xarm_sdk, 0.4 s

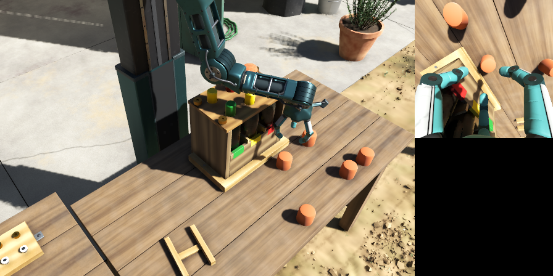R 376 198 158, -2 0 -100, 44 -90 -1, 67, tips 0 -42 152, 36 21 152, -36 21 152. Base. Camera 767 -641 1037, -48 50 -72, 72 69 0
arm.set_servo_cartesian([376.2, 197.5, 157.8, -179.4, 0.7, 26.2])
arm.set_gripper_position(385)
arm.move_thumb(0.0, -41.7, 152.1)
arm.move_index(36.2, 20.9, 152.3)
arm.move_middle(-36.2, 20.9, 151.9)
base.move(0.0, 0.0, 0.0)

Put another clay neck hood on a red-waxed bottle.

arm.set_servo_cartesian([379.6, 182.0, 103.5, -180.1, -0.1, 24.7])
arm.set_gripper_position(386)
arm.move_thumb(0.0, -41.4, 152.1)
arm.move_index(36.0, 20.8, 152.3)
arm.move_middle(-36.0, 20.8, 151.9)
